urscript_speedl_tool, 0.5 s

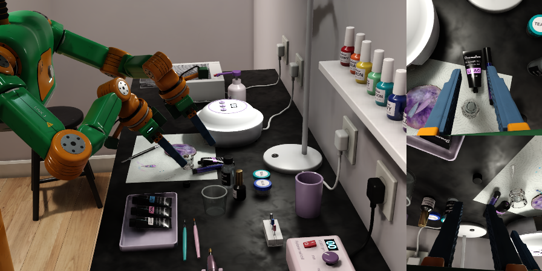R -81 557 1108, 53 81 25, -41 -1 91, 32. L -12 560 1222, 48 87 13, 30 -2 -95, 36. Camera 1391, -2 41 91, 100 4 0

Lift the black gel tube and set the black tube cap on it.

speedl(in_tool([0.000, 0.000, 0.000, 0.00, 0.00, 0.00]), a=5) # right
rq_move(154) # right
speedl(in_tool([0.002, 0.005, 0.006, 0.03, 0.01, 0.03]), a=5) # left
rq_move(141) # left
